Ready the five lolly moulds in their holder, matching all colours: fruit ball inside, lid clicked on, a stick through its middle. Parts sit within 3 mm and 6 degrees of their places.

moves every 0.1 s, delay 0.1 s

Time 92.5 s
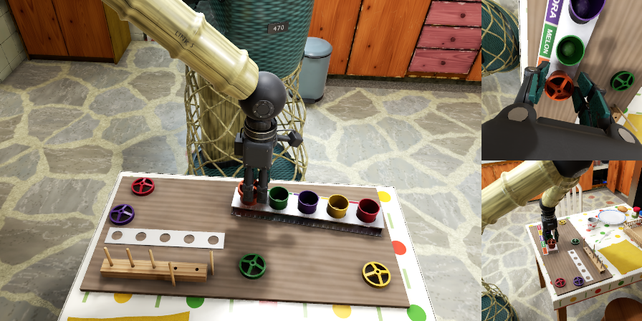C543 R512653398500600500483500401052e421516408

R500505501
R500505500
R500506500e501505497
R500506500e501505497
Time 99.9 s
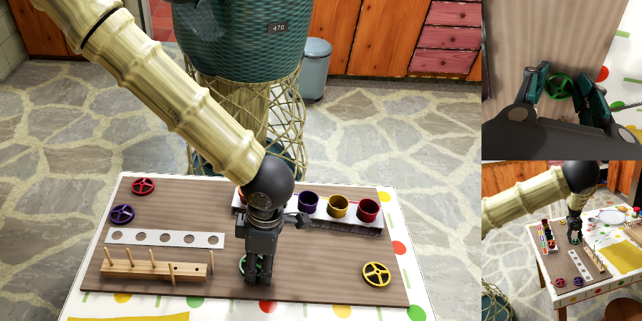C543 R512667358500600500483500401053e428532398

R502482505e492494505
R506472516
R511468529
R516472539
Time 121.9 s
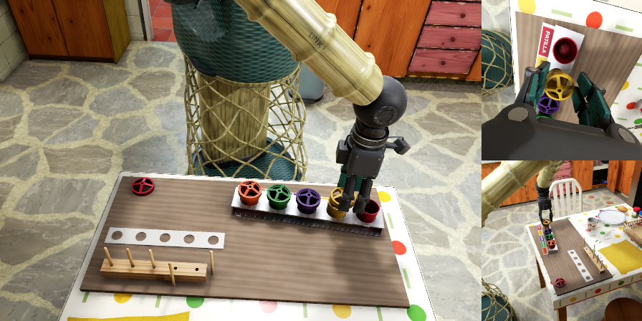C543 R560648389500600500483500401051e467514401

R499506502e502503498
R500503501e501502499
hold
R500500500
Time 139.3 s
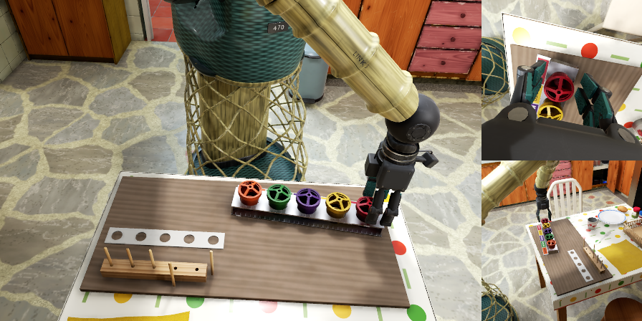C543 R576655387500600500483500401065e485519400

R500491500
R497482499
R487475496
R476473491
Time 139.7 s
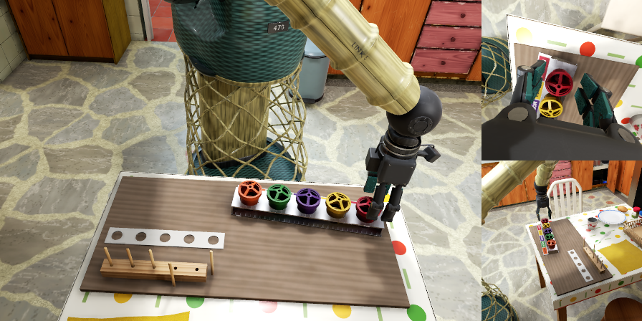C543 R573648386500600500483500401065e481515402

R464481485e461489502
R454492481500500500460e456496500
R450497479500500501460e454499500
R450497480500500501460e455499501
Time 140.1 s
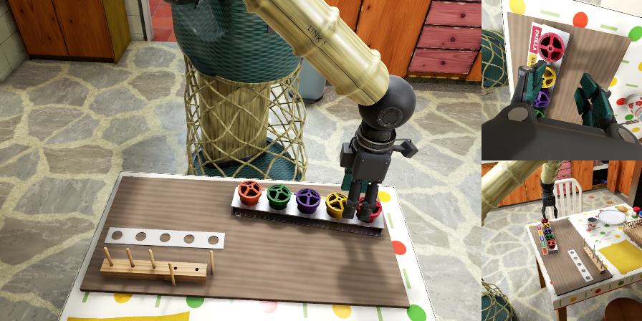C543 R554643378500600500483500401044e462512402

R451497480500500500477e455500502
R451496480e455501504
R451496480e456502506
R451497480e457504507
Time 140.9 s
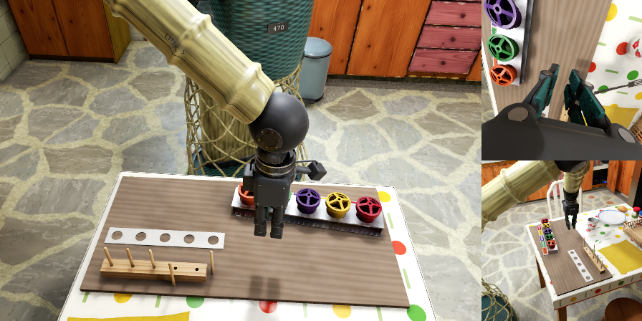C543 R510640361501600500483500401021e422515409

R456501482e467509509
R462503485e474508508
R477505490e486506504
R489506495e495504500
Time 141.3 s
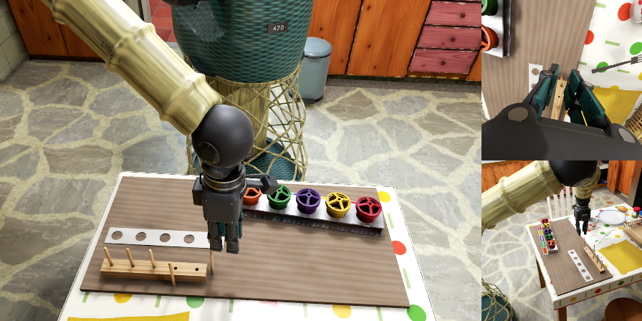C543 R493642355501600500483500401021e410519412

R497504499e500502498
R500501500
hold
hold
hold
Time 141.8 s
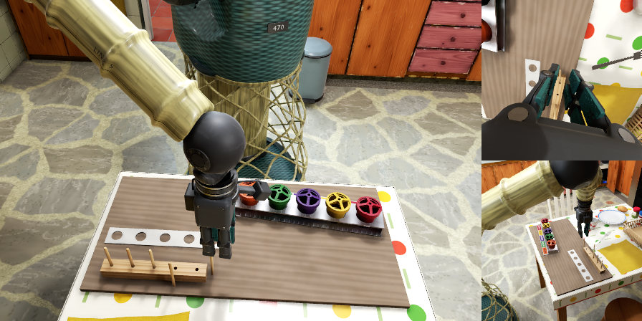C543 R492643354500600500483500401021e410519412

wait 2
R500500500
R500501500
R500508500
R500515500
R500518500
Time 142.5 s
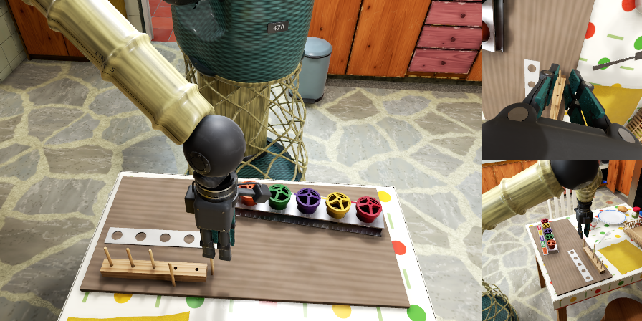C543 R492646354500600500483500401021e411520411

R500517500
R500512500
R500506500
hold
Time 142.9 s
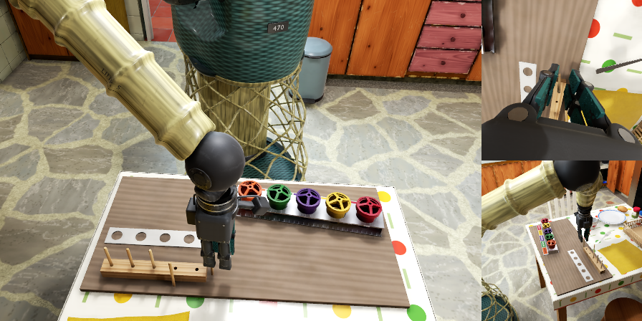C543 R492652354500600500483500401021e412522409

hold
R501500501500500500479
hold
hold
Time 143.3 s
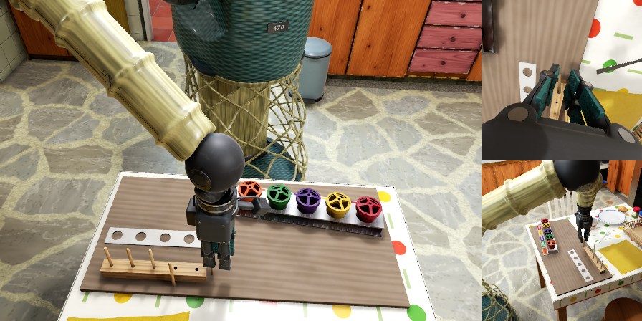C543 R492652354500600500483500401005e413522409

R500499500
hold
hold
hold
R500491500e496499503
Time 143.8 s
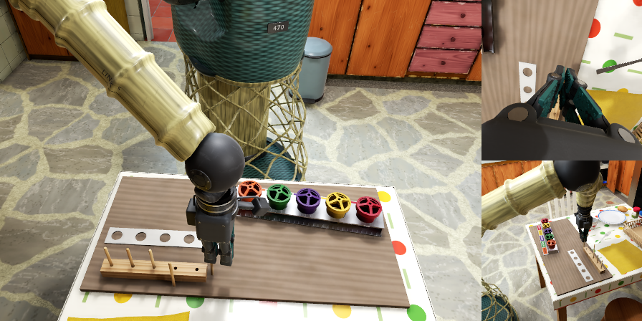C543 R492652354500600500483500401004e412522409

R501482502e492495507
R504475509e494489509
R508473518e497484511
R514476531e499481512
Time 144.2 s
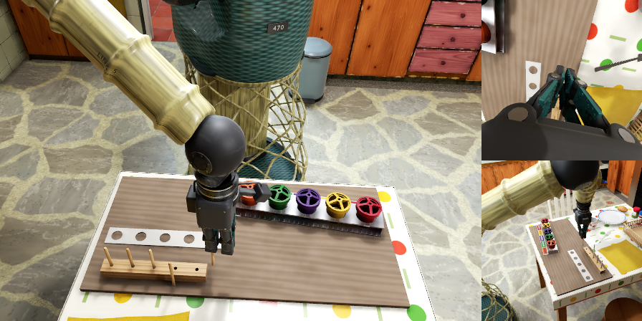C543 R494642358500600500483500401004e410518413

R518480542e502480512
R520483547e505480511
R521485548e507481509
R521487548e510481508
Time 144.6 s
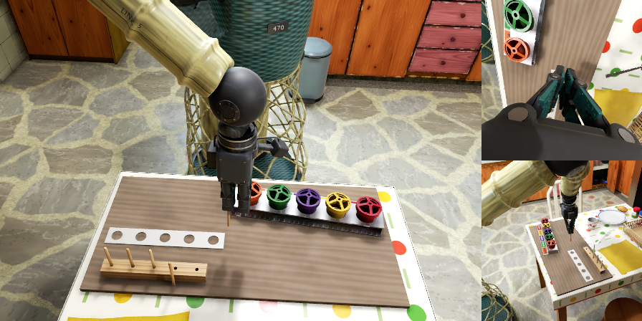C543 R502635377500600499483499401004e412508418

R520489548e512482508
R518493543e512485506
R515497536e513489503
R510502523e510495499
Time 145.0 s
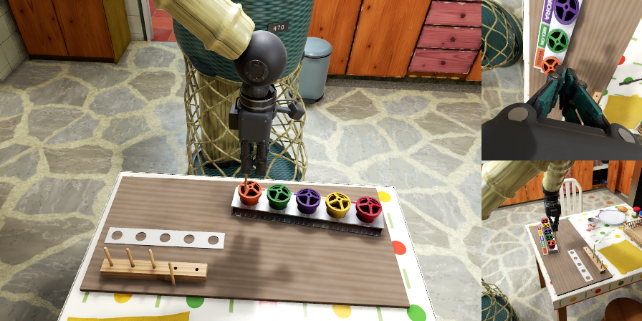C543 R510631396500600499483499401004e418501421

R505506510e506501497
R502506502
hold
R500500500
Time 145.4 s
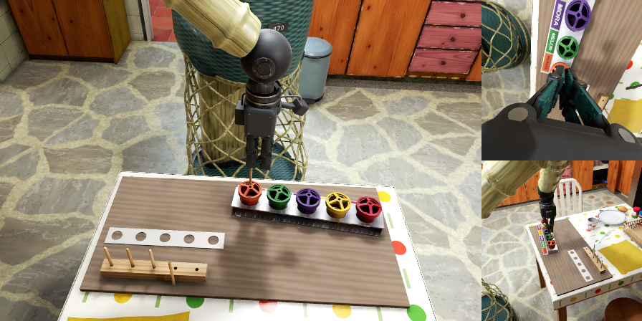C543 R512633398500600500483500401004e419501420

hold
hold
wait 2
R501502501
R502505501
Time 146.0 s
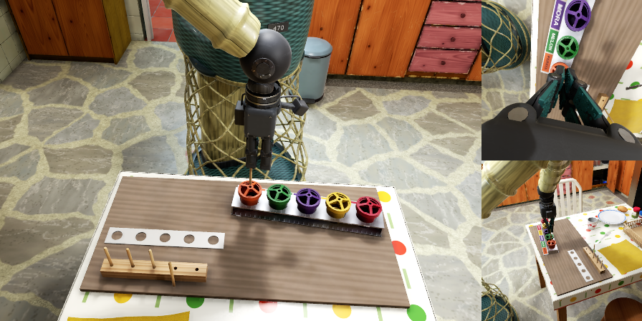C543 R512633399500600500483500401004e420501420

R502506500
R501508500
R500513501
R500518501
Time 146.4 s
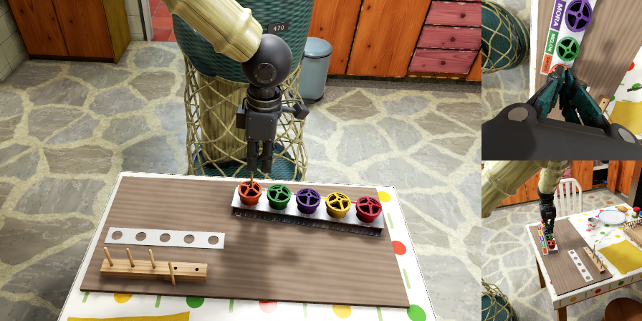C543 R512637399500600500483500401004e422502418

R501518500e507508491
R500516500
R500510500
R500505500
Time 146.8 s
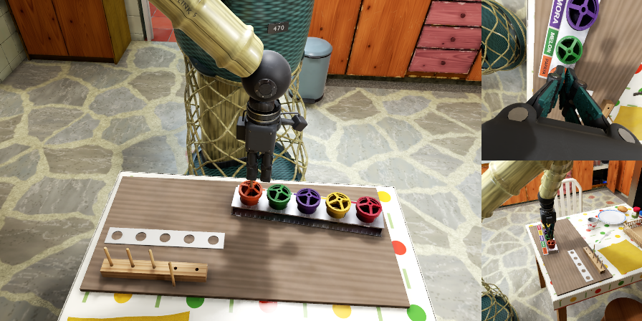C543 R512644399500600500483500401004e425505414

hold
hold
R501501500500500500511
hold
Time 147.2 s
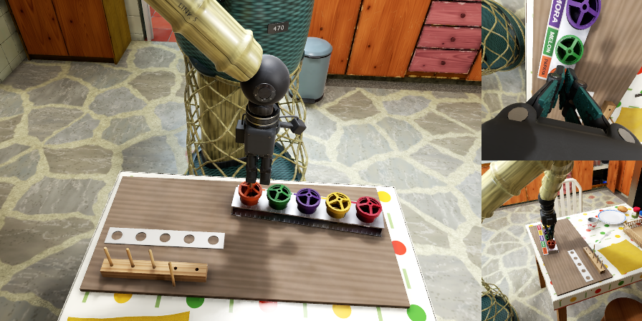C543 R512645399500600500483500401004e426505414

hold
hold
hold
hold
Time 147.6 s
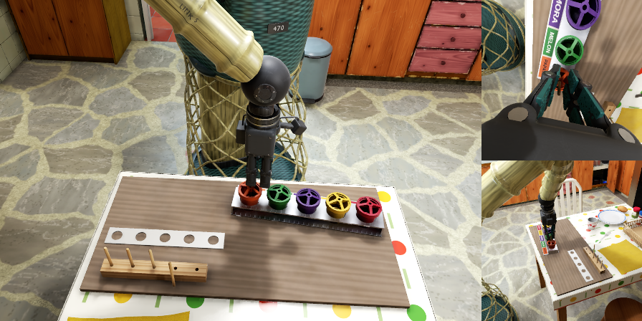C543 R512645399500600500483500401017e426505414

R500492500
R499483499
R496472496e482493512
R493466491e475494515
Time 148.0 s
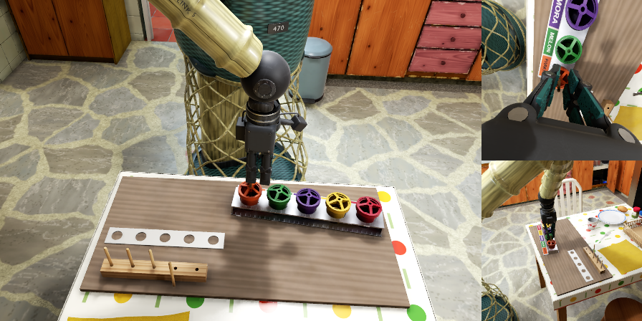C543 R512640398500600500483500401017e421503418

R486477481e475500512
R480492472500500500505e478508506
R476501465e478514501
R473505462e479516499
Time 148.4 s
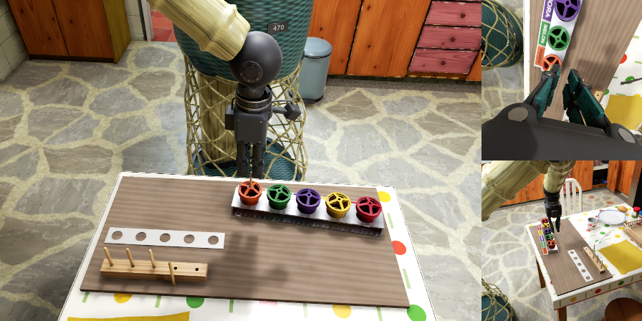C543 R505632388500600500483500401020e410505421

R472507461e482517498
R472508460e484517498
R472508460e486516498
R472508460e488516497
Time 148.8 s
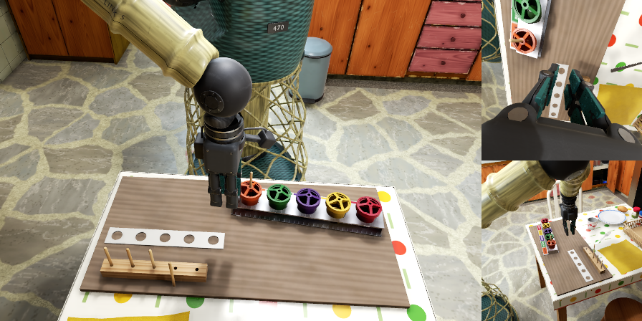C543 R492635371501600500483500401022e402513420

R472508460e490516496
R473509461e493515495
R476510466e495514495
R481510473e497512495
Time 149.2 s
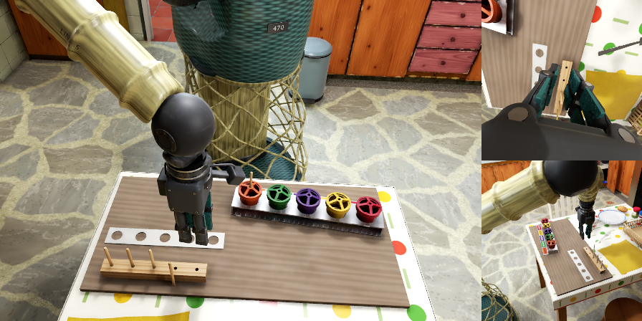C543 R480638356501600500483501401022e399519419

R489509484e500508495
R496507493e501504497
R499504498e502502498
R500502500e501501499
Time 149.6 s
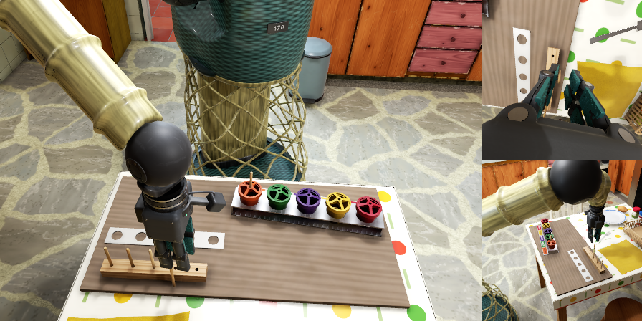C543 R474643348500600500483500401022e398523417

Re501500499
hold
hold
hold
hold
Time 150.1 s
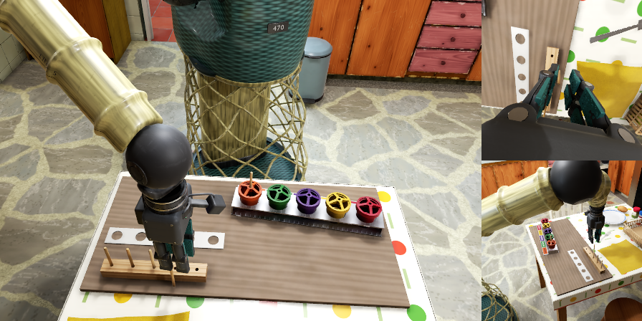C543 R474643348500600500483500401022e398523417

R500507501
R500515502
R500518502
R500516501
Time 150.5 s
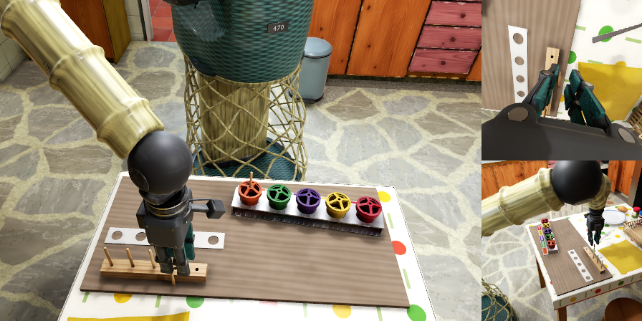C543 R474649348500600500483500401022e399524415

R500511501e501507496
R501505500
R501502500
hold
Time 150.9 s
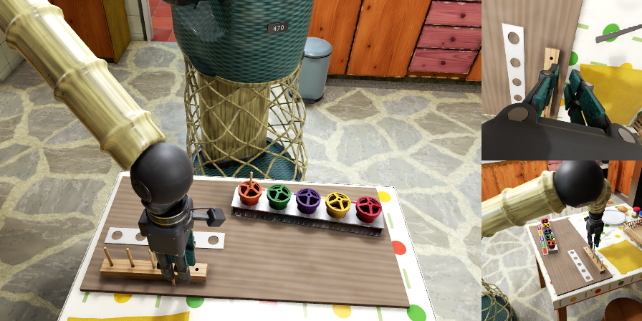C543 R474652348500600500483500401022e400526414

hold
R500499501500500500478
hold
hold
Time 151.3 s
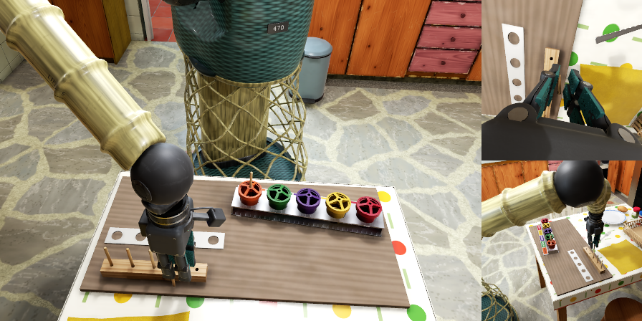C543 R474652348500600500483500401005e399526414

hold
hold
hold
R500491500
R501481501
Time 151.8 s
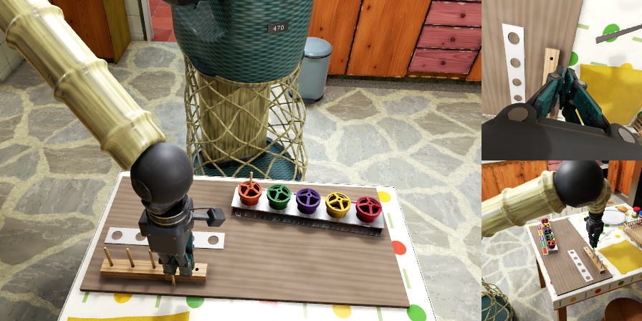C543 R474652348500600500483500401004e399526415

R505469505
R511464511e498484511
R523472521e505484506
R533484530e514484501
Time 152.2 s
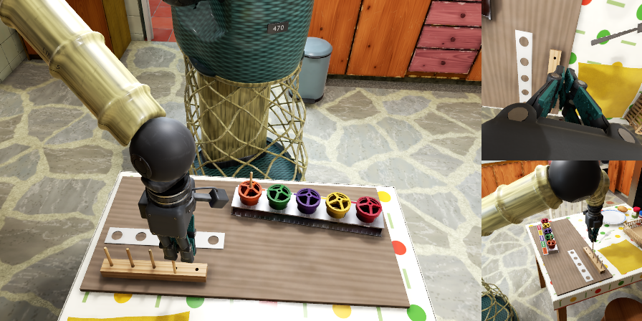C543 R478639352500600499483499401004e399519419

R539491535e520483498
R539493536e522484497
R539493536e523484497
R540493536e525485497
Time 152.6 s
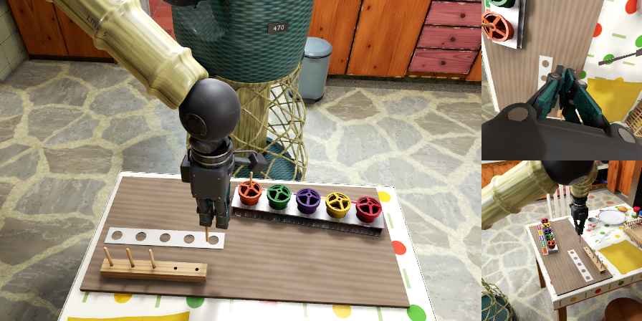C543 R494634366500600499483499401004e409511418

R539494536501500500500e527485497
R539494537e529485497
R539494536e531485497
R539495535e533486497
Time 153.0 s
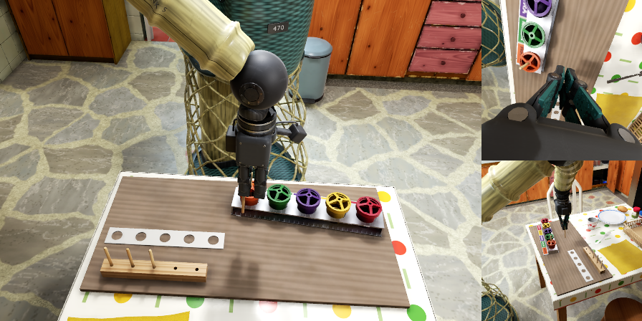C543 R512632382499600500483499401004e422503417

R536498533e532489497
R530501528e528492497
R519505517
R508507507
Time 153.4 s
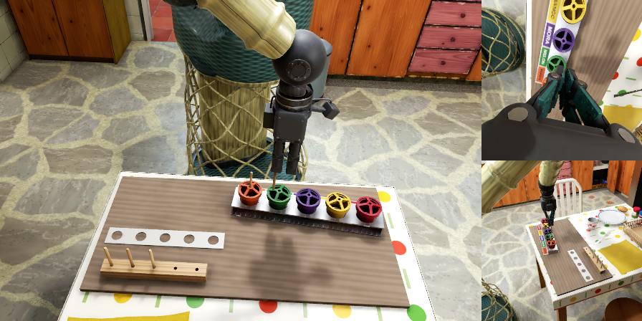C543 R527631395499600500483499401004e435499415

R502505502
R500502500
hold
hold
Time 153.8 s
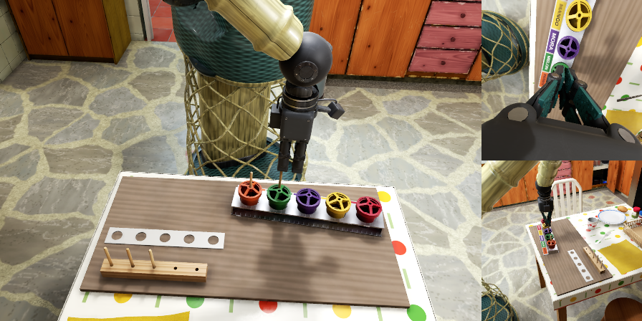C543 R528633396500600500483500401004e436500414

hold
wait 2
R501503500
R501505500
R501506500
